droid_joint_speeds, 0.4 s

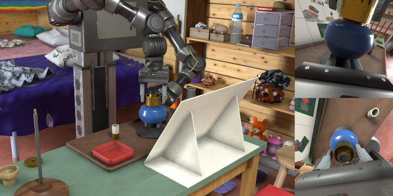R joints 108 5 -128 86 -54 21 -145, 567 -97 148, 0 0 -100, -69 -73 0, 72. L joints 47 13 -104 83 37 -19 -127, 564 -95 43, 69 -71 -14, -71 -70 0, 36. Torso joints 716. Camera 1628 -883 592, -77 55 -32, 58 82 2

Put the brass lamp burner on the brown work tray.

[-0.16, 0.09, 0.33, -0.08, -0.35, -0.16, 1.66, 0.35, 0.00, 0.00, 0.00, 0.00, 0.00, 0.00, 0.00, 0.80, 0.000]
